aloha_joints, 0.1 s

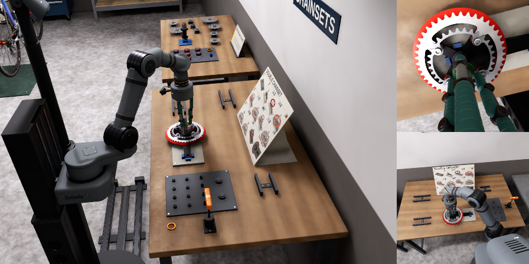R joints -20 -29 27 93 -20 71 0, 456 343 95, 0 0 -100, 50 -87 0, 37. Torso joints 718. Base. Camera 455 -1169 1070, 3 82 -57, 100 -8 -5
[-0.357, -0.500, 0.473, 1.616, -0.342, 1.243, -0.008, 0.29, 0.718, 0.000, 0.000, 0.000]

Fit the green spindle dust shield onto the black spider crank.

[-0.345, -0.516, 0.507, 1.669, -0.304, 1.132, 0.031, 0.26, 0.718, 0.000, 0.000, 0.000]
